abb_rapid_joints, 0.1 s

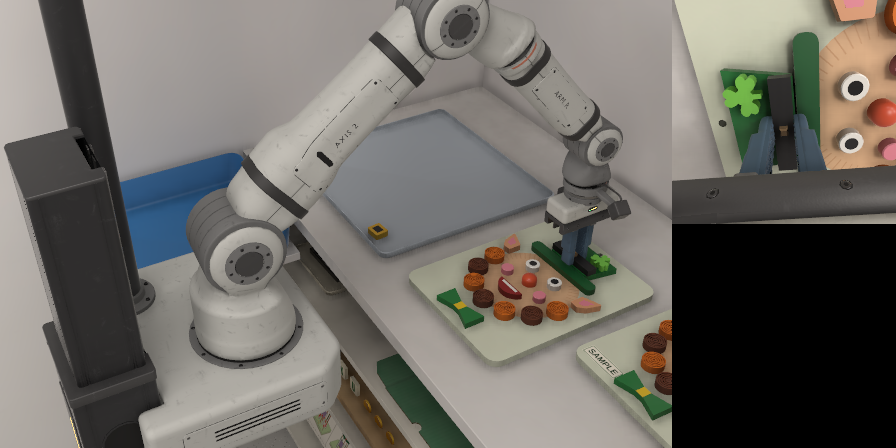R joints 4 43 95 0 41 85, 632 -39 879, 0 0 -100, -100 -2 0, 17. Torso joints 521. Base. Camera -240 -937 1808, 35 73 -58, 89 -45 -3
MoveAbsJ [3.9,43.4,95.5,0.0,41.1,85.1], vmax, fine, tool0;
g_MoveTo 17.1;
Set_torso [521.0];
Set_base [0.0,0.0,0.0];

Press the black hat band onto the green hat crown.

MoveAbsJ [3.9,43.3,95.5,0.2,41.3,85.1], vmax, fine, tool0;
g_MoveTo 0.2;
